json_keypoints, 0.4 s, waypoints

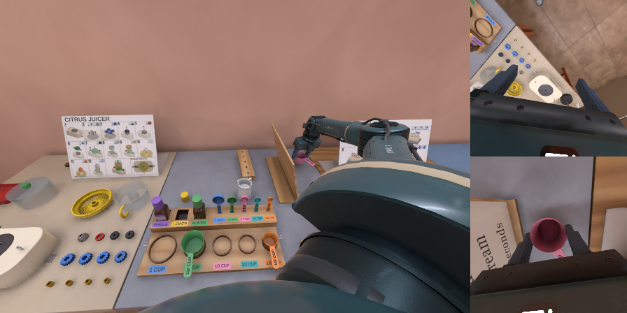R 379 -728 68, 17 -10 -98, -49 -87 1, 60. L 420 332 401, -1 0 -100, 0 100 0, 110. Base. Head -40 38. Camera 96 -55 565, 61 -50 -61, -64 -77 0
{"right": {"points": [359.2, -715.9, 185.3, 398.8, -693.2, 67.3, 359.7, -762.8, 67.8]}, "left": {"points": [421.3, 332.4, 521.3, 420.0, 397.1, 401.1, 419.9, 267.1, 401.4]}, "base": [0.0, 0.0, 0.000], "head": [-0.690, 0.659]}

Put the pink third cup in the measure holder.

{"right": {"points": [366.6, -704.1, 332.0, 405.1, -688.0, 214.2, 367.8, -747.1, 214.7]}, "left": {"points": [421.2, 332.6, 521.3, 419.9, 397.3, 401.1, 419.8, 267.3, 401.5]}, "base": [-0.1, 0.0, 0.000], "head": [-0.689, 0.659]}
